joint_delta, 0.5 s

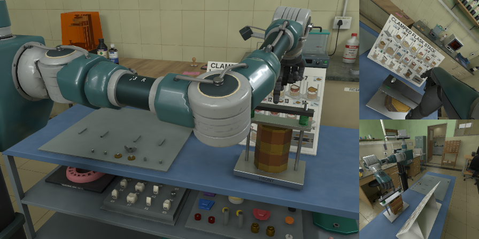R joints 102 105 -83 91 93 -72 -9, 387 -596 1113, -1 0 -100, 99 -10 -1, 70, tips 15 -11 123, 15 104 124, 6 43 74, -10 40 66, -22 39 59. Torso joints 726. Base. Camera -450 -585 1397, 86 29 -41, 31 -95 -2

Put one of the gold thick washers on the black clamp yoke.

R527503522560587437399464t501527484i501474483m501500500r500500500l500500500 T499 B500500500
